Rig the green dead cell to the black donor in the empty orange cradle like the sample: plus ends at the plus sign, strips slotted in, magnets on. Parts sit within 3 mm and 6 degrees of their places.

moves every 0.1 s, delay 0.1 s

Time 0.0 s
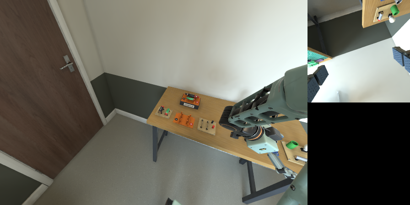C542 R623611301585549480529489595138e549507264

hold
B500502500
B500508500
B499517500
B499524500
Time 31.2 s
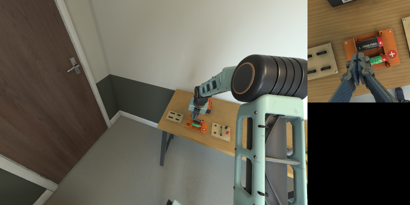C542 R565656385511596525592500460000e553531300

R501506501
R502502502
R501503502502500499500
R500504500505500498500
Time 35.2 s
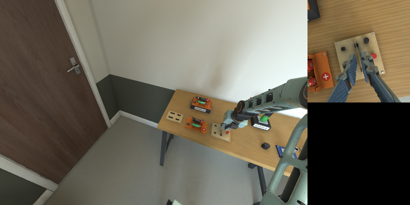C542 R611659367515593534592500460013e579529288

R500512500
R500505500
hold
R500500500
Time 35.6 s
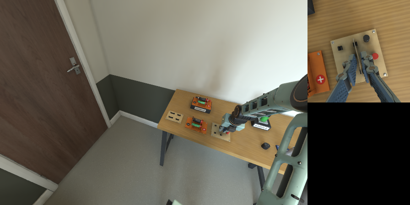C542 R611665367515593534592500460013e580532291

hold
R500500500500501500487
hold
hold
R500500500
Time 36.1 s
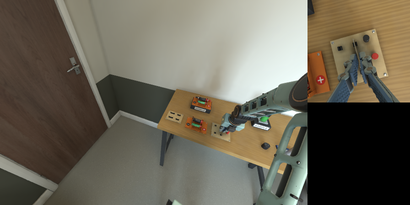C542 R611665367515593534591500460002e579532291

hold
hold
hold
hold
R500490500
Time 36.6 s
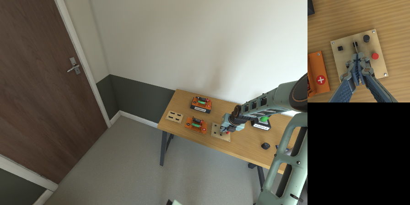C542 R611665367515593534591500460000e579532291

R499478500
R491467503499500500500
R480465507498500501500
R465478513497500501500
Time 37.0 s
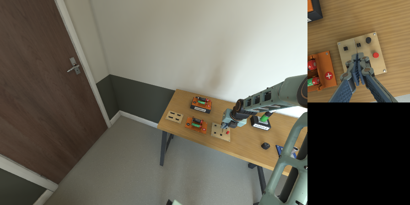C542 R608654368515593533591500460000e577528287

R454494517496499502500e478499511
R453504518496500502500e480505516
R457506516496500502500
R466505513498500502500
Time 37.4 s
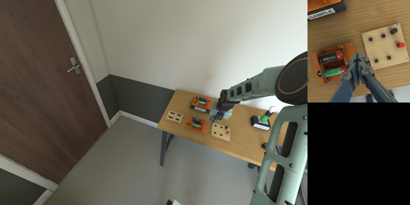C542 R590652375513595528591500460000e567526290

R477504508499500502500
R489502504
hold
hold
